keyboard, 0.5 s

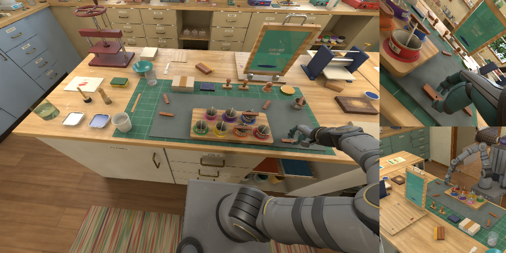R 455 536 313, 0 100 0, 10 0 100, 21, tips 13 23 105, 20 56 106, 5 57 106. Base. Head 6 54. Camera 572, 0 81 58, 100 0 0

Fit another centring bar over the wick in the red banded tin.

> f8 x21 thumb 0 2 0 index 0 -4 -1 middle 1 -2 0
